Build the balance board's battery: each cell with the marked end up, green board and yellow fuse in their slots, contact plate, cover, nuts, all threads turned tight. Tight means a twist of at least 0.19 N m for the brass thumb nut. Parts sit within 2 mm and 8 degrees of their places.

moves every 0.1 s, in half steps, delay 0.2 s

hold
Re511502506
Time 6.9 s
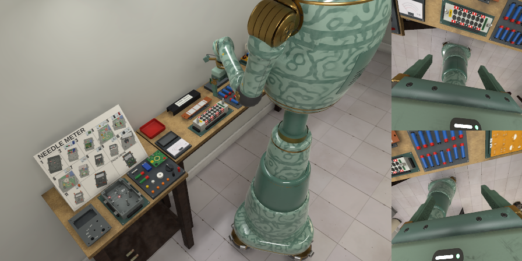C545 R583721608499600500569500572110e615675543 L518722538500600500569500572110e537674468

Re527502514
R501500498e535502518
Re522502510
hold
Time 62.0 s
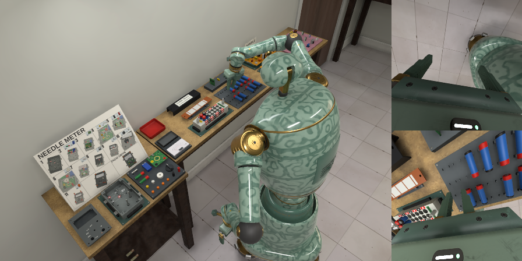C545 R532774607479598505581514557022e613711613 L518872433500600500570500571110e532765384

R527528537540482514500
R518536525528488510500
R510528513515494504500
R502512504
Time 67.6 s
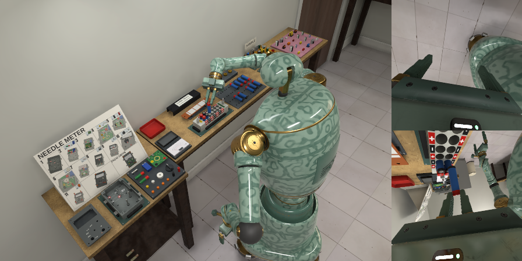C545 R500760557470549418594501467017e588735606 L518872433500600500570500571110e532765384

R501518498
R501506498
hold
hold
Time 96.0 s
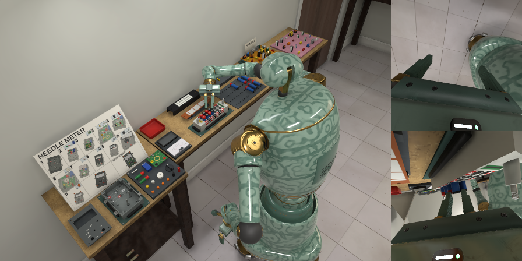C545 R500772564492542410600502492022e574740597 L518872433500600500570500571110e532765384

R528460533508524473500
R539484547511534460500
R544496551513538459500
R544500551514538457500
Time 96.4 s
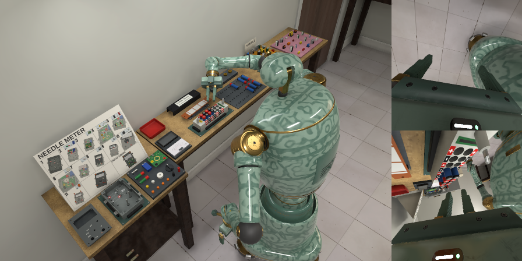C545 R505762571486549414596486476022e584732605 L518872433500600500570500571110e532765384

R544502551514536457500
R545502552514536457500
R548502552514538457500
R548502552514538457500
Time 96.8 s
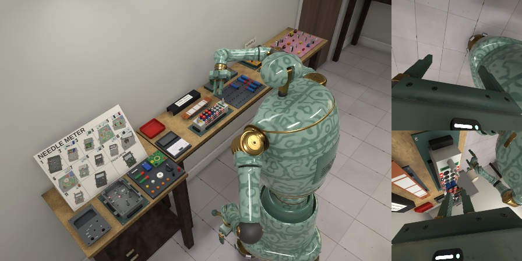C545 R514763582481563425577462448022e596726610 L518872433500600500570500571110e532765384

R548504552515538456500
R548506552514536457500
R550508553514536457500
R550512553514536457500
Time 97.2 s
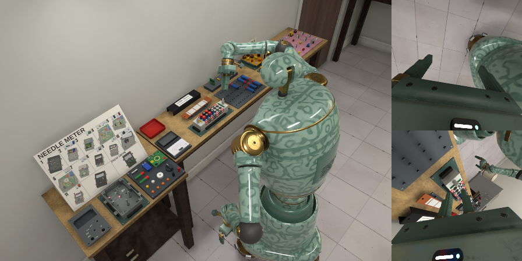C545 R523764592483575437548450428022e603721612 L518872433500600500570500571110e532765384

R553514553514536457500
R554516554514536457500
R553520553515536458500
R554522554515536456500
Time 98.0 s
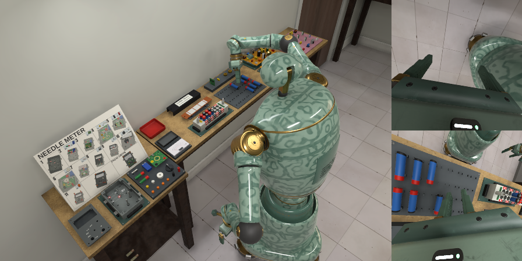C545 R547772618510590459465464413022e607712612 L518872433500600500570500571110e532765384

R555522552517536457500
R549528544514532463500
R538538533510524472500
R524536522505514481500
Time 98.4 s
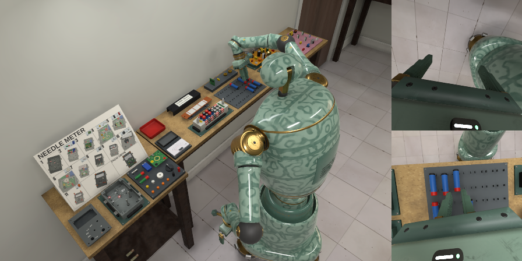C545 R559778629528589463435489425022e603713612 L518872433500600500570500571110e532765384

R511522509
R503508500501500498500
hold
hold
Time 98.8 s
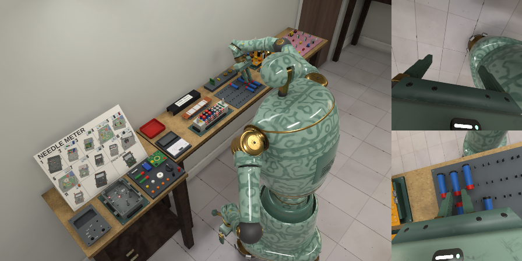C545 R562784632533587463429497429022e600716611 L518872433500600500570500571110e532765384

hold
R500516500
R500532500
R498532499
R500520500
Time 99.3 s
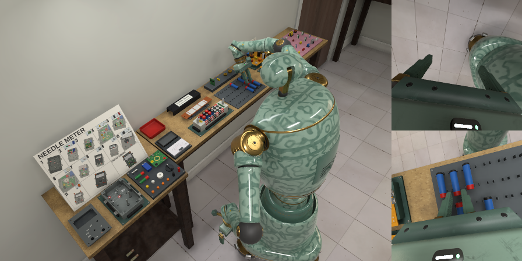C545 R562787632533587463429497429022e599719611 L518872433500600500570500571110e532765384

R501508498
R501502498
hold
hold
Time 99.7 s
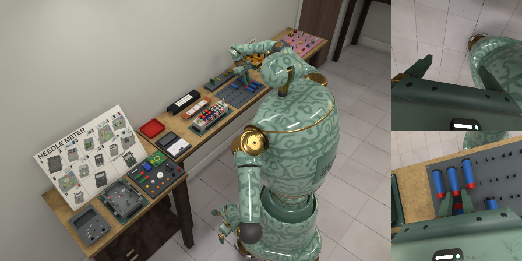C545 R562790632533587463429497429022e599720611 L518872433500600500570500571110e532765384

R500500500500500500494
hold
R500500500500500500494
hold
R500484497500500500494
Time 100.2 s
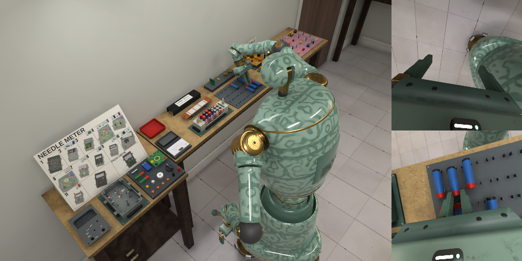C545 R562790632533587464429497429017e599720611 L518872433500600500570500571110e532765384

R497452497500500503500
R486430489500492510500
R464428474498480524500
R449436461497472536500
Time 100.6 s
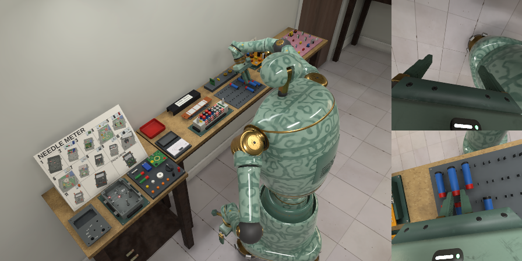C545 R561783632532588464430496429017e600717611 L518872433500600500570500571110e532765384

R441442458496468543500
R438444456496466546500
R437444454496466546500e520482501
R436446451495466545500
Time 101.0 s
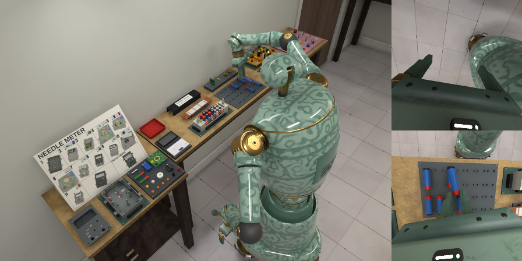C545 R548768622511594468455476414017e608709612 L518872433500600500570500571110e532765384

R439450448495466545500
R442458448496468546500
R446464446496468543500
R448470443496466543500
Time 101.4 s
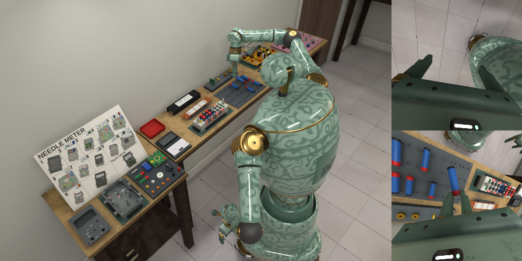C545 R537758612491593466485465408017e611707612 L518872433500600500570500571110e532765384

R449478439496466546500
R452486436496466546500
R456492434495466545500
R458496431495466545500
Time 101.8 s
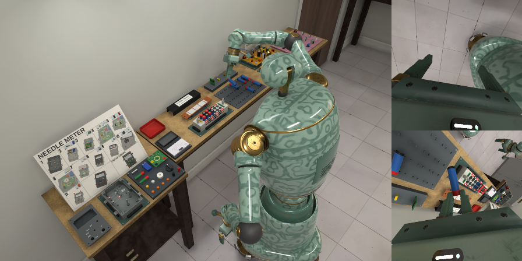C545 R524752597468585458525464410017e613712613 L518872433500600500570500571110e532765384

R460498429495466545500
R461500430495466545500
R461500430495466545500
R461498430495466545500e481540498
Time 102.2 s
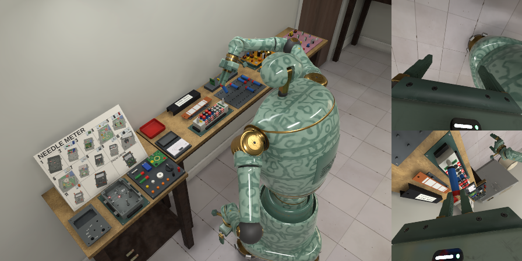C545 R517751584456572447554474420017e613718614 L518872433500600500570500571110e532765384

R462498429496466546500
R468510438497472539500
R478534457497480526500
R489536478499490514500
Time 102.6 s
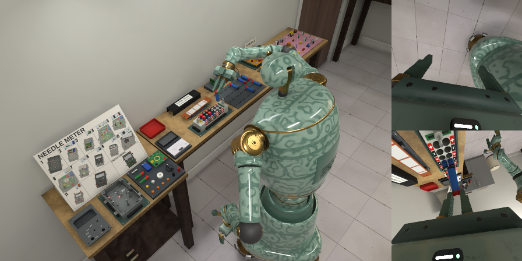C545 R508751567450553432579496439017e607730613 L518872433500600500570500571110e532765384

hold
R501502498
hold
hold
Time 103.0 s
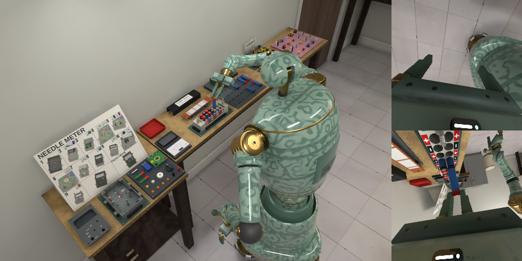C545 R507756565450549429582501443017e606735612 L518872433500600500570500571110e532765384

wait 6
R503520497
R504540495499500502500
R503542497
R500532500
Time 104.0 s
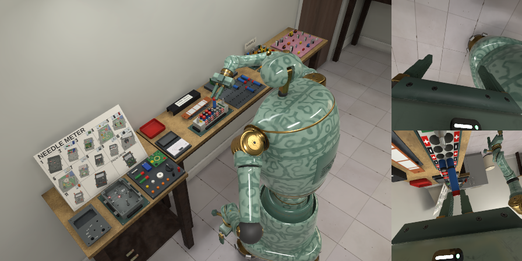C545 R507759564450549429582500443017e606737612 L518872433500600500570500571110e532765384

R501518498
R501506498
hold
hold
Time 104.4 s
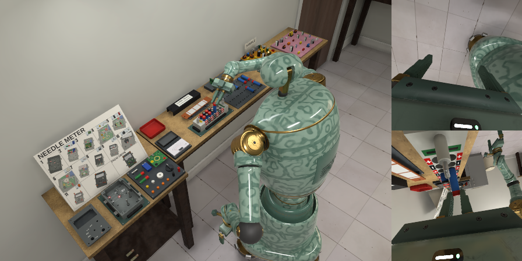C545 R507765564449549429582501442017e607740611 L518872433500600500570500571110e532765384

R500520500
R501540498
R501538498
R501524498
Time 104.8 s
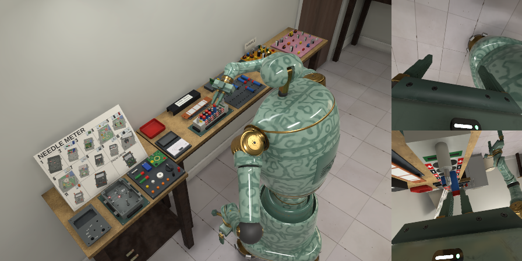C545 R507769564449549429582501442017e607742611 L518872433500600500570500571110e532765384

R501512498
R501504498498500499500
hold
hold
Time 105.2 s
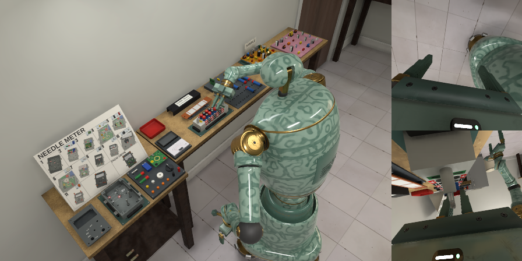C545 R507773564449549429582501442017e607744610 L518872433500600500570500571110e532765384

R501498498500500500510
R501498498500500500505
hold
hold
R500492500
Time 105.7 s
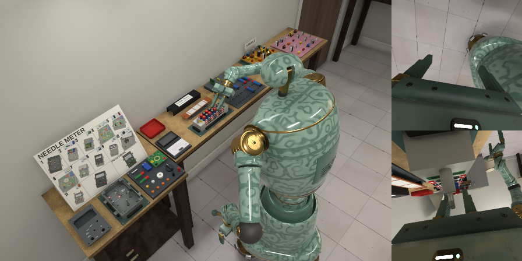C545 R507773564449549429582501442022e607744610 L518872433500600500570500571110e532765384

R502464501
R507438508504496501500
R526446531520486501500
R546470558537476502500
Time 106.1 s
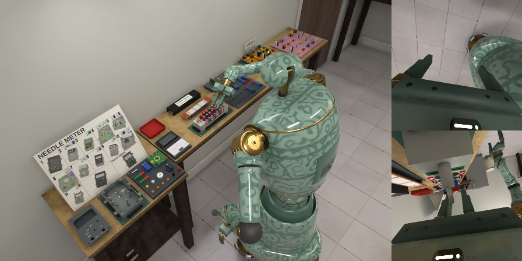C545 R507768564450549429582501443022e607740611 L518872433500600500570500571110e532765384

R558492572544472502500
R561502577546470504500
R561506574547470502500
R559506573547470502500
